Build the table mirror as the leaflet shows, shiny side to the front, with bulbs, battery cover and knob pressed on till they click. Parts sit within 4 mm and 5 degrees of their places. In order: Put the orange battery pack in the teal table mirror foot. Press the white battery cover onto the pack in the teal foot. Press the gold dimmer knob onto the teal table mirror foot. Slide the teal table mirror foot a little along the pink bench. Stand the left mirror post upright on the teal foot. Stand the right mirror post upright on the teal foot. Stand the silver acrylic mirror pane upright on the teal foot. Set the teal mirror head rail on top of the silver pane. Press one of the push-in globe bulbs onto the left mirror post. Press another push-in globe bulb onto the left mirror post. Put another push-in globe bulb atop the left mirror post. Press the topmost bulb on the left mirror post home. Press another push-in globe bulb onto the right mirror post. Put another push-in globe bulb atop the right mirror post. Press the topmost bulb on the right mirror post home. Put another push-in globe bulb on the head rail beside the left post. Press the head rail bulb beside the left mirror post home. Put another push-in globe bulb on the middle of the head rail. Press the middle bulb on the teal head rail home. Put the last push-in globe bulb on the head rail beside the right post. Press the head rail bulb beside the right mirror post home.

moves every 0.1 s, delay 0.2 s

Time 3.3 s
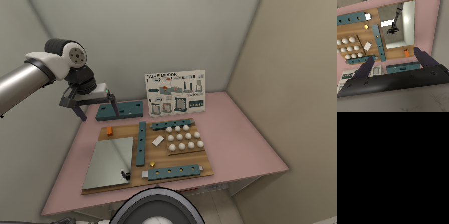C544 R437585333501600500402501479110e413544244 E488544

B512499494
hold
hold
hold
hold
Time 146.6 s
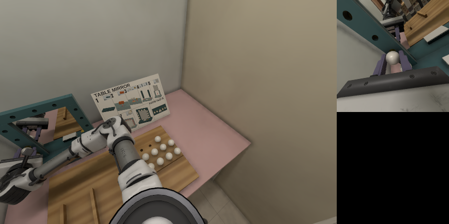C544 R338629321437523574573550546034e450594325 E488544

R504500496
R504500495
R503500496
R502499497
hold
hold
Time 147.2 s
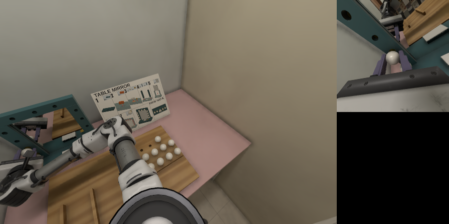C544 R340629320436521574572550548034e451594325 E488544

hold
R501499499
R500499500500500499516
hold
hold
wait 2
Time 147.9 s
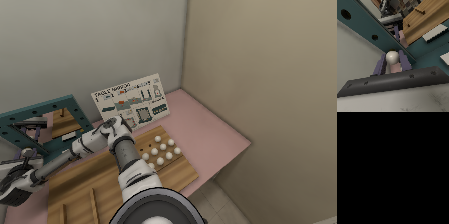C544 R340629320436522574573549548034e450594325 E488544

hold
hold
hold
hold
hold
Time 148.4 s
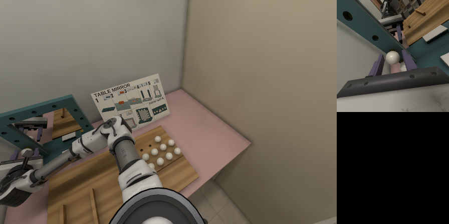C544 R340629320437522574573549548050e450594325 E488544

hold
R507500489e499498500
R516500478499500500496e500500500
R525499475497499498500e507500504
R532499481495499496500e515498509
R540500496492498492500
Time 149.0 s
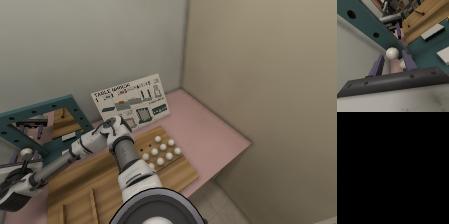C544 R342629317436522574573549548050e450594325 E488544

R545503510488497489500
R549505518486497488500
R550506520486498488500
R551507519485498488500e560489515
R552507518485499489500e561488511
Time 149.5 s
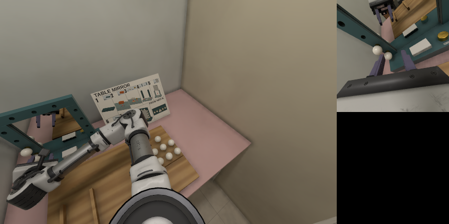C544 R365630315439544566578546542046e469591334 E488544

R554506516485500489500
R554506515484501489500
R554504514484501489500
R555503514484502489500
R555501514484503490500
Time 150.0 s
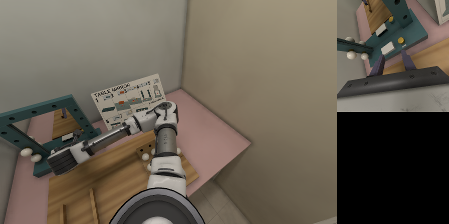C544 R393633324450572549587539532046e501586339 E488544

R555499513484504490500
R555498512484505490500e547485485
R555497511484505490500e543486483
R555496510484505491500
R555497508484505491500
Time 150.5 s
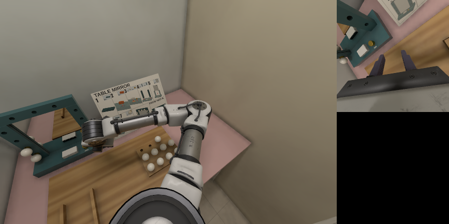C544 R422634331468591528594528517046e530580334 E488544

R556498506484505491500
R557500503484506491500e534497477
R557503500484507492500
R556507497484507493500e531499474
R553511494484507494500
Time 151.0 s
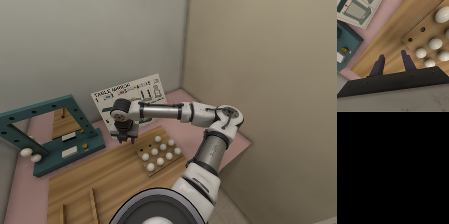C544 R452633334485599502599515501046e551578322 E488544

R548513493486507494500
R537513492489506495500
R526512493493504496500
R514508496496502498500
R505504499
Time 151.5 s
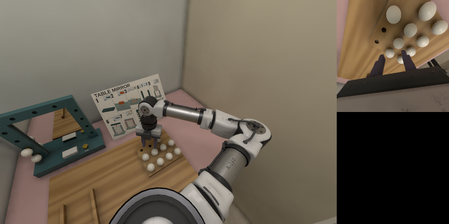C544 R478638331495597478599502486046e565581309 E488544

R501502500
hold
R500500500
hold
hold
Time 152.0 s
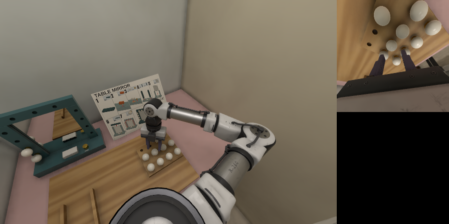C544 R482641330496597474599500484046e566582307 E488544

R500509500500500499500e500500501
R500518500e498504502
R500521501
R500520501
R500519500
R500517500
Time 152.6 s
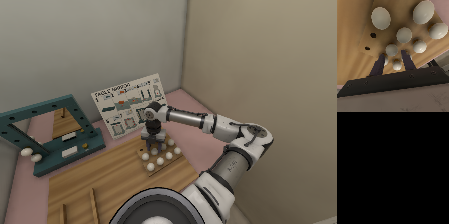C544 R482647330497597474599499485046e566583308 E488544

R500511500
R500505500
R500502500
hold
hold
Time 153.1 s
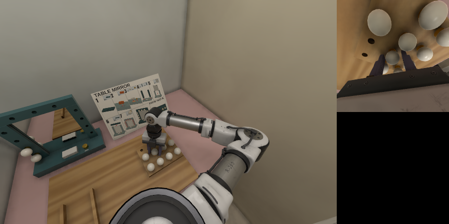C544 R482654330497597474599499485046e565588308 E488544

R500500500500500500460
R500500500500500500460
R500500500500500500460
R500500500500500500461
hold
hold
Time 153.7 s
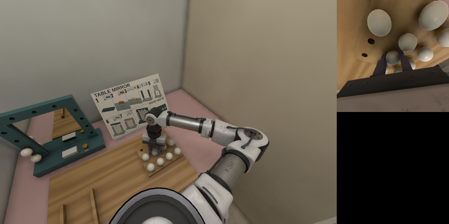C544 R482654330497597474599499485034e565588308 E488544

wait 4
R500487500
R499474500501500500500e501485501
R494463503504499500500e499479504
R486457505507497501500e495477508
R478454505510495501500e490474514
R473454503513493500500e483470517
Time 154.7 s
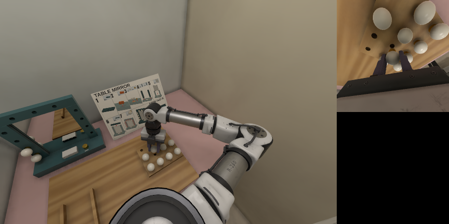C544 R481644331497597477599500485034e565583308 E488544

R468456500514491499500e479469520
R464460497514490500500e474471521
R459465495515490500500
R456471492515489500500
R453477491515489500500
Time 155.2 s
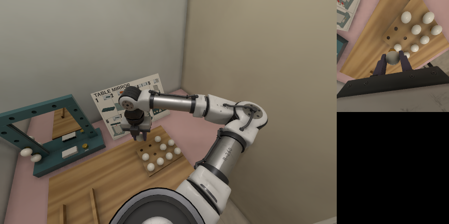C544 R466620332498600500600502499034e556566317 E488544

R451482491515489500500e453474522
R449488492516488501500e449475519
R447493493516488502500e447480517
R445497494515489503500e444484514
R443501495514490503500
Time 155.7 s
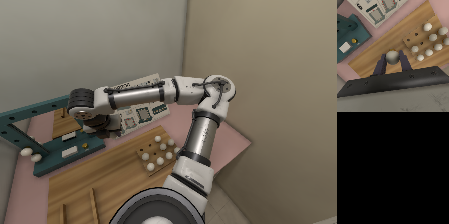C544 R440608327495596528598499520034e532552329 E488544

R443505496515490503500
R443507498515490504500
R443507498515490505500
R444508497515491506500e446498497
R444508496516492506500e445500494
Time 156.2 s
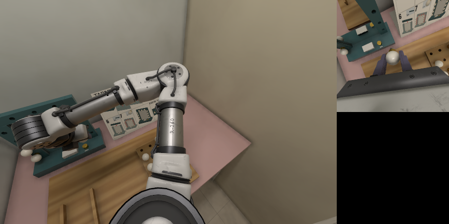C544 R410609325483584551592496538034e500547335 E488544

R444507495516492507500
R445506493516492508500
R446505491516493508500
R447502489516494509500
R448501487515495510500e453510481
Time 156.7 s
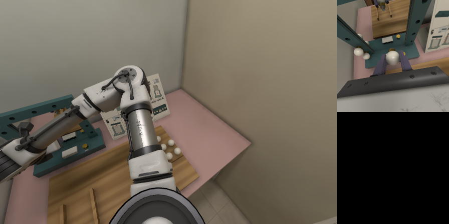C544 R382612322466566567586493550034e471549331 E488544

R451501486514496512500
R455502486513498512500
R465505491509500510500
R476508496506502508500
R487506501503502505500
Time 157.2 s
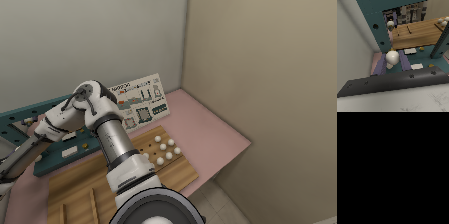C544 R352613314448534579583495556034e445556321 E488544

R495503503
hold
R500501502
hold
hold
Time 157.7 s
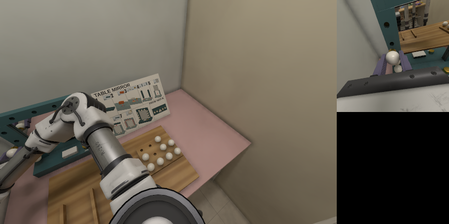C544 R345615313447526581584499555034e439561317 E488544

hold
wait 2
R496499506
R492498513500501501500
R492498514
R494499511500500500500
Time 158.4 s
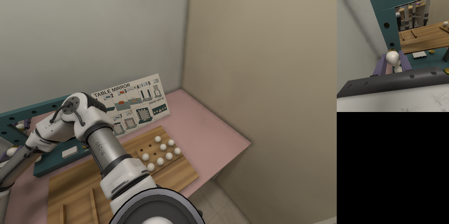C544 R343615315448526581584499554034e439561317 E488544

R495500508e500496499
R496500507e499498499
R496499505
hold
hold
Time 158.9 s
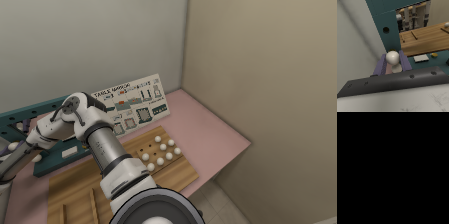C544 R340615320448526581584499554034e439561317 E488544

hold
R498500503
R496500507
R495500508
R495500508
R496500508
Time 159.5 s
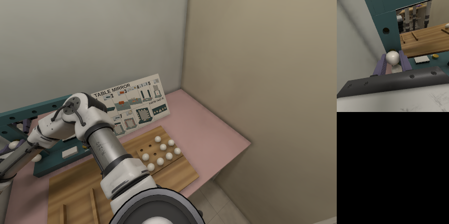C544 R339615322448526581584499554034e439562317 E488544

R496500507
hold
hold
hold
R500501501
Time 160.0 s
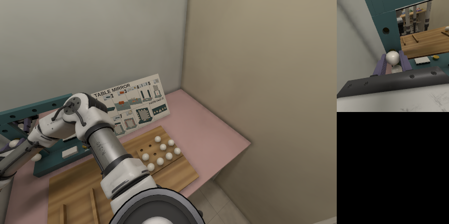C544 R338615323448526581584499554034e439562318 E488544

R503501497
R504500495
R505500492
R504500493
R502499496
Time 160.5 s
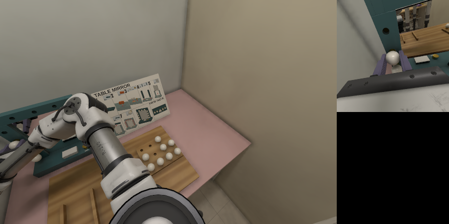C544 R340615321448525581584500554034e440562317 E488544

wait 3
R500498499500499500516
R499498500
hold
R500499499500500500500
hold
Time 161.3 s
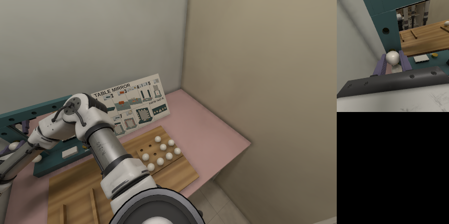C544 R340615320448526582584499554034e439562317 E488544

hold
hold
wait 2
E502500
E519498
E548496
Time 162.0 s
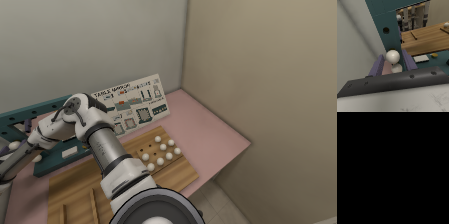C544 R340615320448526582584499554050e439562317 E488544

E577493
E592491
E585492
E558495
hold
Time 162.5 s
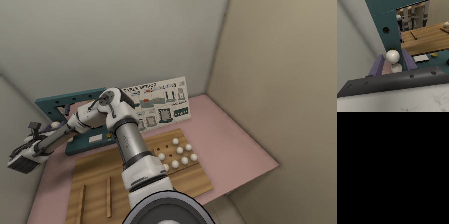C543 R369616359471526592595499530050e464562330 E503543

hold
hold
hold
hold
hold
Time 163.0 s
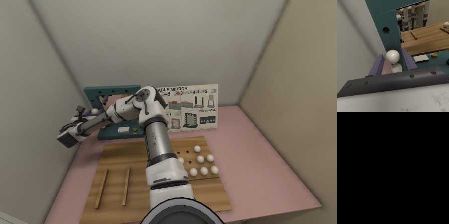C542 R397616382490526596599499510050e484563335 E515542

R501500486e499496499
R504501473499500500496e500495499
R508503466496499499500e504495500
R514507468492500499500e511497502
R522512477487500498500e522498504
R528516486483499497500e533497505
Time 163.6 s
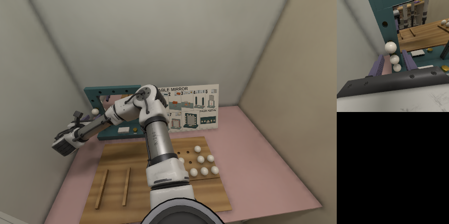C542 R400617371490530595599499511050e485561335 E515542

R533516491481499498500e540496504
R535515491480499498500
R536514490481499498500
R538513489481499499500
R542512488481500499500
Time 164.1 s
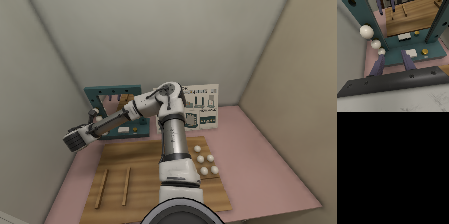C542 R416624364490559580599499513046e502559337 E515542

R544510487481500499500e550497491
R546509486480500499500
R548508485480501499500
R549508485481502498500
R549507485481502498500e545501480
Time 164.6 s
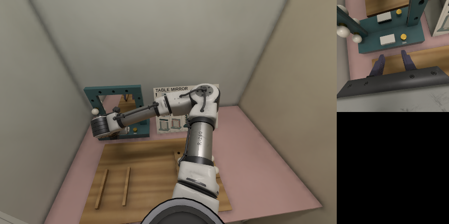C542 R440630357492583555599501513046e529559334 E515542

R550506485481503498500e544500477
R550505485481503498500e540503476
R549505485481503498500e537503475
R547504485481503498500
R546504483481503498500
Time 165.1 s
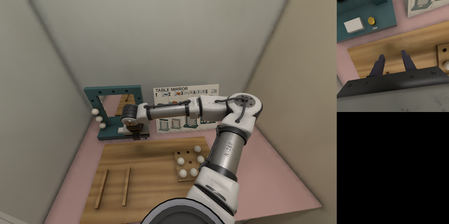C542 R466633349496597523600502508046e554560323 E515542

R545504483480503498500
R543504483480504499500e525507477
R542504481481504500500e523506476
R541505480481504500500e521508477
R540506479481504500500e518511479
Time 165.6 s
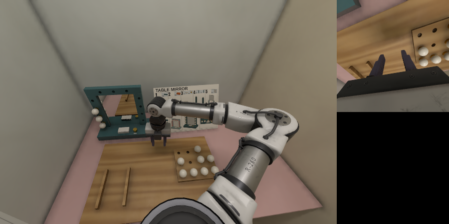C542 R490635339499599488600501501046e571564309 E515542

R539508479482504500500e517510479
R536509479484505500500e514507480
R529509482487504500500
R521509486490503499500
R511506492494502499500
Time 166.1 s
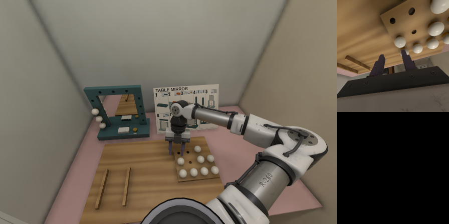C542 R511638328496590457600501492046e581568297 E515542

R504504497
R501502500
hold
hold
hold
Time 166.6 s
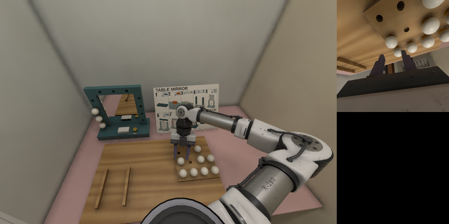C542 R515641325495587451599500490046e583571294 E515542

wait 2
R501508500499500500500
R502516501
R502520501e499507503
R501519500
R500519500
R500517500
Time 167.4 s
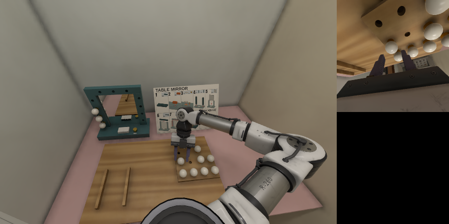C542 R516647326495586450599500490046e583574295 E515542

R500511500
R500505500
hold
hold
R500500500500500500460
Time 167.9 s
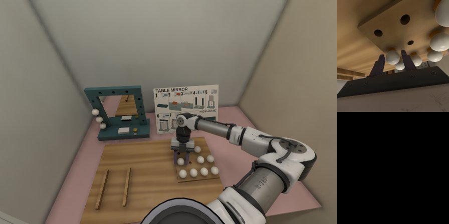C542 R516655326495586450599500490046e582579296 E515542

R500500500500500500460
R500500500500500500460
R500500500500500500460
R500500500500500500490
R500500500500500500490
R500500500500500500490
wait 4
R500488500
R497476501501499501500
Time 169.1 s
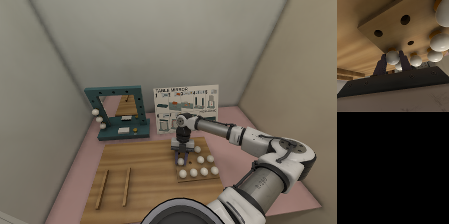C542 R516655326495586450599500490034e582579296 E515542

R482475505505498503500
R464480509509497506500e493494511
R452484512512495509500e490499516
R447486512514495510500e488503517
R445487512515497511500e489504516
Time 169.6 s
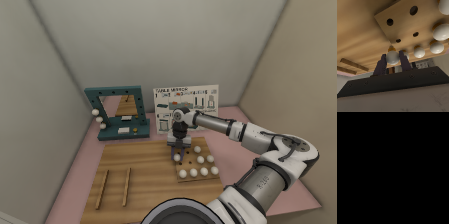C542 R508646328493590456600505493034e581576297 E515542

R445485512515497511500e488504517
R446483512515498511500e486504518
R447483513516499511500e486502517
R449482514516499511500e486501517
R451481514516500511500e484501517
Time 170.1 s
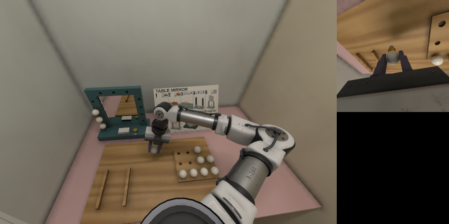C542 R482639333479595478597522503034e574577307 E515542

R452480515517502511500e485500516
R454480517517503511500e483499516
R458480521517504510500e482497516
R460479524517505509500e479496517
R463479526517506507500e476494518
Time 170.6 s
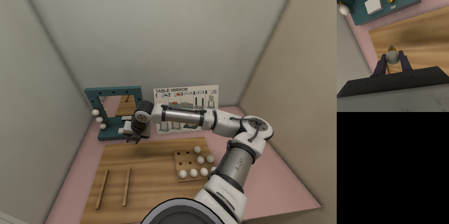C542 R452628342459591509591540513034e565577317 E515542

R465481529517507506500
R467481532518508505500
R468481533518509503500
R467480532517509502500
R464479529517509502500
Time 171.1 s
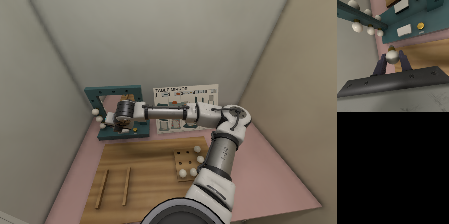C542 R432616356451577540587547517034e551573326 E515542

R459478524517510502500
R455478519517510503500
R454482514515511504500
R458487510513512505500
R470494510509511505500
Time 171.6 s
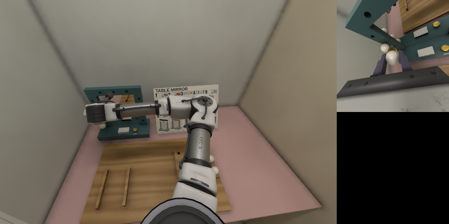C542 R414606368456561566588545516034e527570336 E515542

R483500511506509503500
R494502508503505502500
R498501504502502501500
R500500503
hold
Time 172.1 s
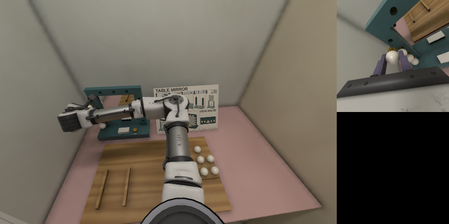C542 R397602374466544583586550509034e507572339 E515542

hold
hold
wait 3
R499501506
R498502512500500499500
R498501513
